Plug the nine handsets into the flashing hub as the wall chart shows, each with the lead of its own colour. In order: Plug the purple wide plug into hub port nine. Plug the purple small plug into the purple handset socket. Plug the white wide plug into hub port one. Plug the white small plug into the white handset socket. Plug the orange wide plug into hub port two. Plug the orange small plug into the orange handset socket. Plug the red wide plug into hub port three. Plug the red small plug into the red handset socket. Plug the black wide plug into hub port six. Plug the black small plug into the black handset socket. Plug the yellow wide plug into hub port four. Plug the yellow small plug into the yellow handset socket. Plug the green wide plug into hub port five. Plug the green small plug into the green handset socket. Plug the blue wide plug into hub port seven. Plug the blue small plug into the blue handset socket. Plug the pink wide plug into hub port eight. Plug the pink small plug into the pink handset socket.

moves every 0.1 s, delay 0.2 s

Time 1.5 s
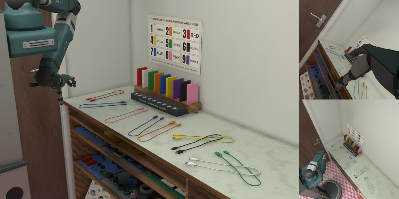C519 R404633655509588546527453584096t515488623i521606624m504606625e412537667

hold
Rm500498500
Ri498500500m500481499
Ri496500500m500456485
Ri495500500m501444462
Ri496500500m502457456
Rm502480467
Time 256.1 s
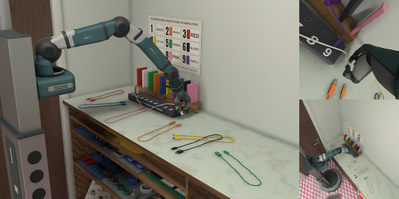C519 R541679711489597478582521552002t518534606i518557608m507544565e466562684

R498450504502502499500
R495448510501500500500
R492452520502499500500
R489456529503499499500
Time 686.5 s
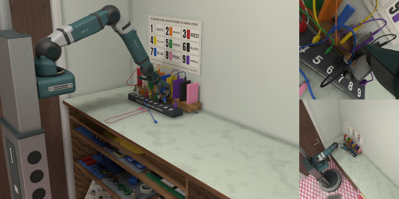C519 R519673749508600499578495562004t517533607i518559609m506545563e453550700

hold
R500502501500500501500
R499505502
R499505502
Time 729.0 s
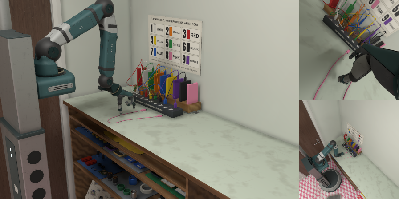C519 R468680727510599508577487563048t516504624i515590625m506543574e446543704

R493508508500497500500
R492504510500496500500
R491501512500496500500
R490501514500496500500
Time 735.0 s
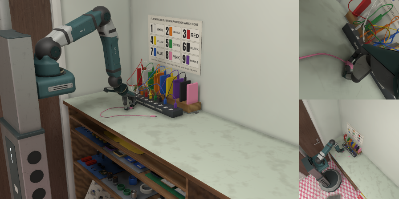C519 R470690756510599498556496583005t517532606i518561607m506543575e440552717

R500500499t501502499i500497499m500500497
R500498499m500500497
R500496499t500502500m500500497
R500495500i501496499m500500497
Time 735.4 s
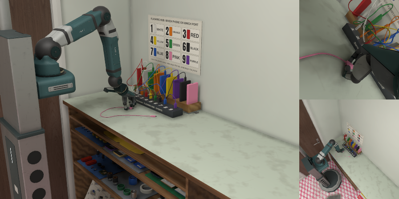C519 R470690756510599498556496583005t518532605i518561607m506543572e440552717

R500497500m500500497
Rt500502499m500500497
Rt499503499m500500497
hold
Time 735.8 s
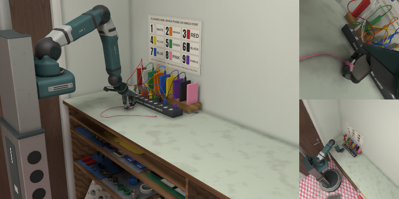C519 R470689756510599497556496583004t518533606i519560608m507543567e439551716

R500497500t500504499i501495498m500501498
R501485498t500507497i501492496
R501472495t501508496i501491495
R502463493t501509496i502490495m500501499
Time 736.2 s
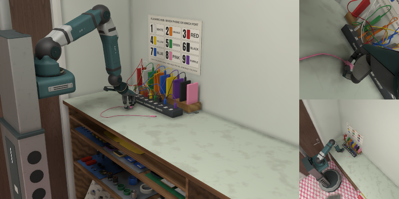C519 R470688756510599497556497583004t518533606i519560608m507544565e439551716

R502458491499501499500i502490495
R503454488m500500499
R504452486499502499500m500500499
R504450485
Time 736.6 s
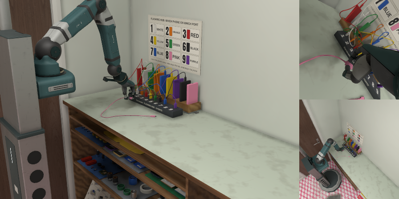C519 R471671752511599497556496583004t518533606i519560608m507545564e436537710

R504450484499502499500
R505450484
R505450484499502500500
R505450484499502500500
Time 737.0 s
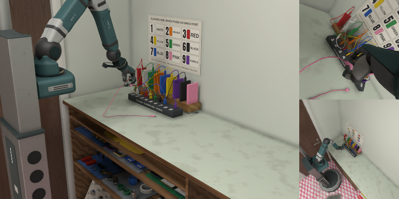C519 R473650746513599496558496581004t518533606i518560608m507545563e428520698

R505450483499502499500
R506450482499503499500
R508451482499503500500
R510452481499504500500
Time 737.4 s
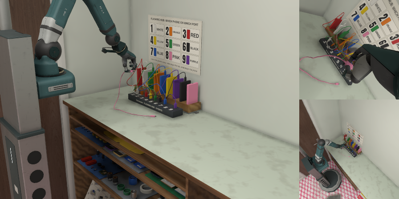C519 R475628739514599495561496579004t518533606i518560608m507545563e416507683

R513452479499504499500
R515453478499505499500
R516454477499505500500
R517455477499505500500
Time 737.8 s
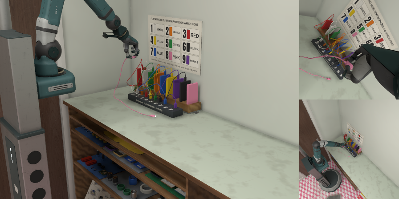C519 R479607731515599493565496576004t518533606i518560608m507545563e403500669

R518455476499505499500
R518455475499506499500
R517455475499506500500
R517455476499505500500
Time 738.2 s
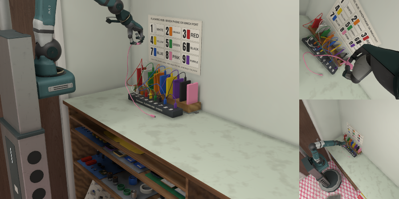C519 R486588721515598491571496570004t518533606i518560608m507545563e394498661

R518455476499505499500
R519458474499506499500
R520460472499506500500
R523466470499507500500
